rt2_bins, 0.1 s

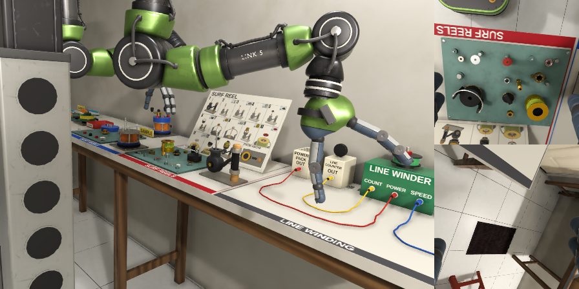R 236 -555 185, 19 -55 -82, 46 -68 56, 126, tips 0 -75 146, 12 74 147, -12 74 147. L 413 249 197, 0 0 -100, 0 100 0, 126, tips 0 75 145, 12 -74 147, -12 -74 147. Base. Camera -327 -747 338, 72 67 -21, 69 -72 7

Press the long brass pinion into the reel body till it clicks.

0 128 128 128 128 128 128 0 128 128 128 128 128 128 128 128 128 128 128 128 128 128 128 0 128 128 128 128 128 128 128 128 128 128 128 128
